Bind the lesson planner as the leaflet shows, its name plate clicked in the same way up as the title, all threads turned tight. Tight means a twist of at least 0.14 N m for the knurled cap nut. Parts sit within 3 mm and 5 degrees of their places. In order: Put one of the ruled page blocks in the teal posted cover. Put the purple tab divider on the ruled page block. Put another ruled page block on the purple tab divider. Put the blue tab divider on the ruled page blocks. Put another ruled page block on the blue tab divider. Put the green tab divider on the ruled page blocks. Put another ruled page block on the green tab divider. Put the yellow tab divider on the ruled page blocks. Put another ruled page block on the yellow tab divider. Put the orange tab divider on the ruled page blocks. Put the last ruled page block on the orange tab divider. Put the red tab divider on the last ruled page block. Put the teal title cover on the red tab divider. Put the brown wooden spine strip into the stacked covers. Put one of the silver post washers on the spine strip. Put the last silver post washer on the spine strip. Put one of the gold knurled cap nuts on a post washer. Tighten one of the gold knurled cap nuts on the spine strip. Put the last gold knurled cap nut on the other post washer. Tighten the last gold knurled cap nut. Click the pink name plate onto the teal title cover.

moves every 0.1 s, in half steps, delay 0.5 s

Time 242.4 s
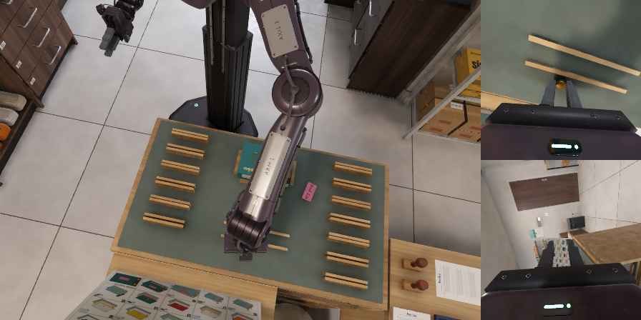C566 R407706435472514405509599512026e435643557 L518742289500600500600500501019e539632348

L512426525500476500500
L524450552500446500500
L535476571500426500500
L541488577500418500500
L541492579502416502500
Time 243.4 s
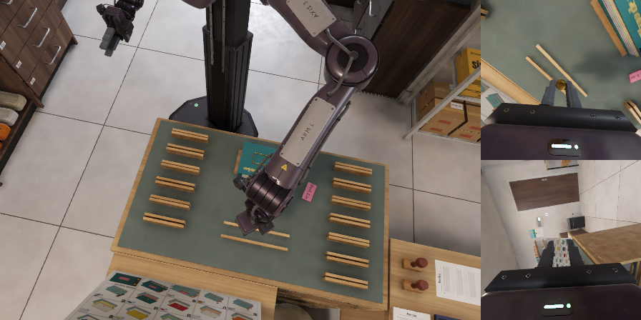C566 R407706435472514405509599512026e435643557 L527724305500600499582500558019e562619357

L541494577500414500500
L539494577500416500500
L541492579502416500500
L539492579500416500500
L541492579500416500500
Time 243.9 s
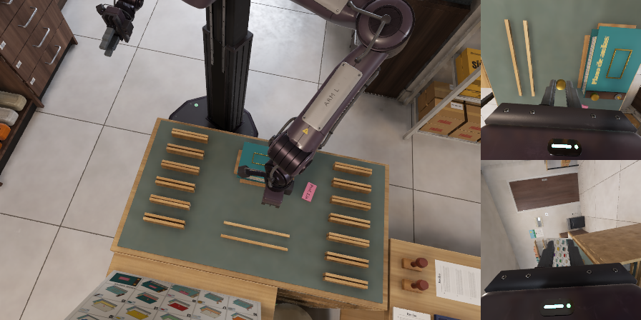C566 R407706435472514405509599512026e435643557 L538723326500600500516500599019e574607368

L539492575500418500500e518468553
L532494564500430502500e515478549
L523496546500450502500
L514496527502470500500
L503498512
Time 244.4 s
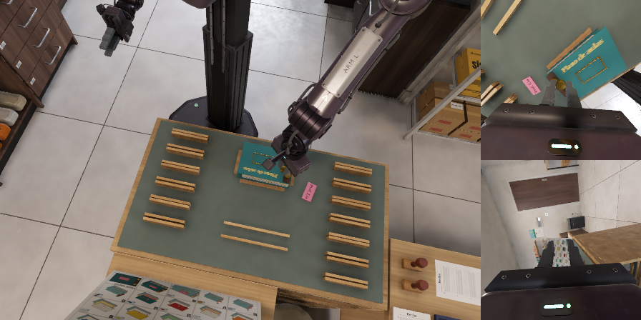C566 R407706435472514405509599512026e435643557 L550721348500600500433501574019e583594384

hold
hold
hold
L500512500
L500524498
